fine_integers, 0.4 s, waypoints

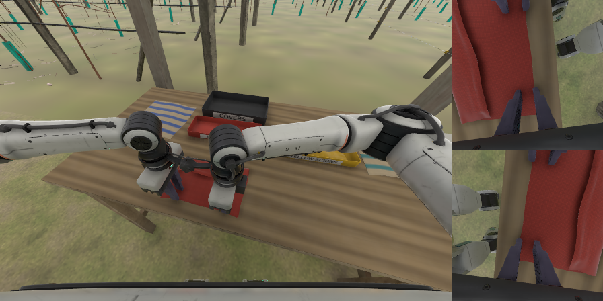R 326 -1 20, 0 0 -100, 97 -24 0, 23. L 367 158 20, 0 0 -100, -97 24 0, 23. Base. Head 0 49. Camera 148 0 472, 66 0 -75, 0 -100 0
32589,-120,2050,-24731,-19322,8,2291,36713,15764,1999,-19386,24696,-25,2283,0,0,0,1,8512

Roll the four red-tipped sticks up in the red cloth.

32655,-152,1264,-24757,-19348,-95,1886,36779,15708,1157,-19381,24667,-76,1886,0,-3,0,18,8512
